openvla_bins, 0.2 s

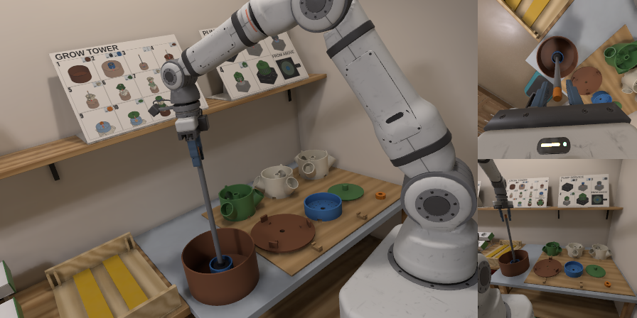R -108 -1 875, 16 92 36, 7 -37 93, 35. Camera 698, -16 -92 -36

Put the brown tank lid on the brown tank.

127 125 127 128 128 128 80
